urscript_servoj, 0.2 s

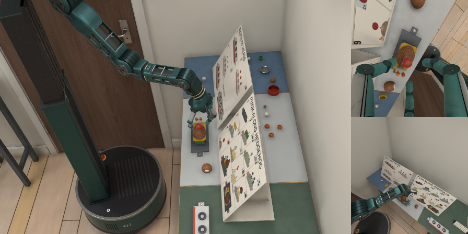R joints 39 32 64 10 -68 159, 475 -312 129, -18 5 -98, -93 33 18, 66, tips 0 -42 152, 36 21 152, -35 20 152. Torso joints 832. Base. Camera 292 -1454 1417, 5 68 -73, 97 -21 -12
servoj([0.6815, 0.5634, 1.1119, 0.1667, -1.1875, 2.7712])
rq_move(141)
set_thumb([0.000, -0.042, 0.152])
set_index([0.036, 0.021, 0.152])
set_middle([-0.035, 0.020, 0.152])
set_torso([0.832])
set_base([0.000, 0.000, 0.0000])

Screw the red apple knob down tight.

servoj([0.7035, 0.3952, 1.4211, 0.2392, -1.1606, 2.6901])
rq_move(135)
set_thumb([0.000, -0.043, 0.152])
set_index([0.037, 0.022, 0.152])
set_middle([-0.037, 0.022, 0.152])
set_base([0.000, 0.000, 0.0001])
